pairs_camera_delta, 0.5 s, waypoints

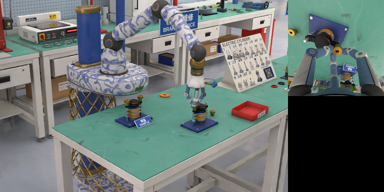R 243 38 1971, -1 93 36, -86 17 -48, 20, tips 0 -16 146, 9 20 145, -16 -1 143. Base. Camera 848, 1 -94 -35

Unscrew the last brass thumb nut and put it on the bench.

position x=-1 y=-1 z=-2 rotation rx=+0.7 ry=-62.8 rz=-23.7 grip=-17 thumb thumb_x=-1 thumb_y=+20 thumb_z=-11 index index_x=-12 index_y=-37 index_z=-19 middle middle_x=+25 middle_y=+10 middle_z=-10 | base forward=+0 left=+0 turn_left=-0.1
